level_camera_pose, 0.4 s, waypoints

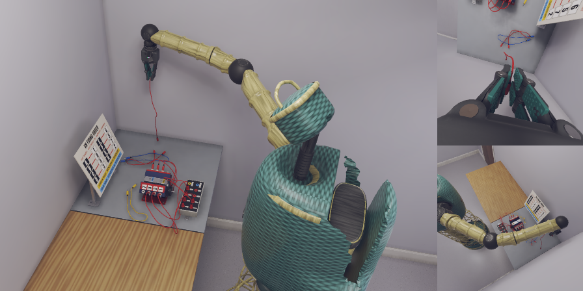R -266 1037 1750, -2 100 0, -99 -2 15, 9. Base. Camera 1534, 5 65 76, 100 -8 0
R434759688498600500401498515009 B500500500

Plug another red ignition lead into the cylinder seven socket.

R434749687498600500401498515000
